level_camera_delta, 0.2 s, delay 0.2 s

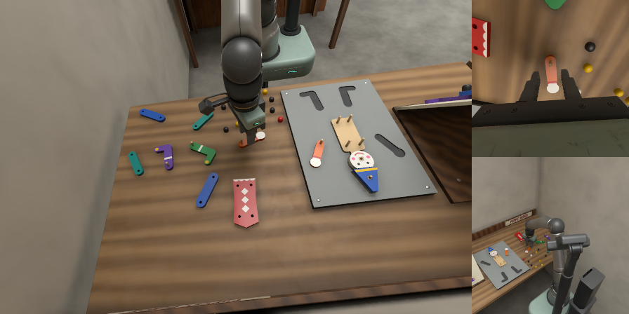R -13 474 348, 0 100 0, -43 0 90, 36. Camera 517, -8 86 51, 100 9 0

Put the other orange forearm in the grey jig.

R501524501500500499500
